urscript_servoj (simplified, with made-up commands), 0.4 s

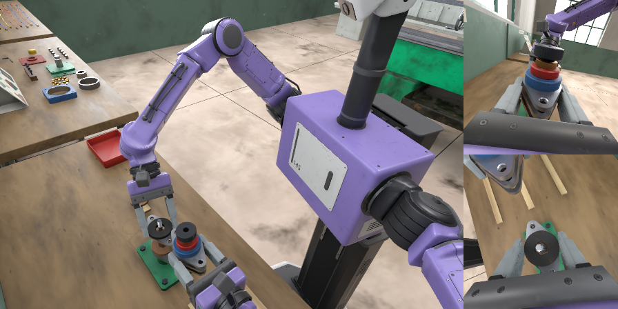R joints 141 10 24 94 31 -55 104, 525 -31 144, -3 57 -82, 100 4 -1, 58. L joints 106 70 58 119 38 -36 64, 489 93 197, 28 -96 0, -96 -28 0, 58. Torso joints 745. Base. Camera 566 435 718, -33 -71 -62, -92 39 4
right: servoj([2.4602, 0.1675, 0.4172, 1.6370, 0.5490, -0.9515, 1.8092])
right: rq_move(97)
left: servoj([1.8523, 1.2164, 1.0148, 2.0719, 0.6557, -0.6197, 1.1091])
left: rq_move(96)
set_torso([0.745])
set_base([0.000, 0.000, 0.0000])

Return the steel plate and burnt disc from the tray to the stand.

right: servoj([2.4318, 0.1680, 0.4145, 1.6490, 0.5407, -0.9095, 1.7729])
right: rq_move(124)
left: servoj([1.8507, 1.2202, 1.0187, 2.0767, 0.6600, -0.6200, 1.1042])
left: rq_move(124)
